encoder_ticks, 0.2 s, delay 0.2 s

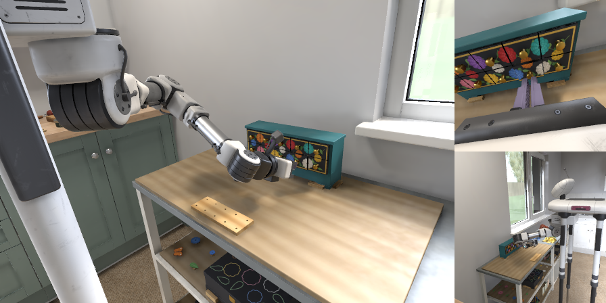R joints -44 86 127 133 9 -89 -114, 717 -97 91, 94 1 -34, 1 -100 0, 5. Torso joints 649. Base. Camera 99 -490 427, 63 69 -36, 71 -70 -8
1550,3029,3494,3566,2150,1036,751,5,649,0,0,2048

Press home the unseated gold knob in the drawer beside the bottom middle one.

1549,3029,3488,3556,2146,1047,754,8,649,0,0,2048
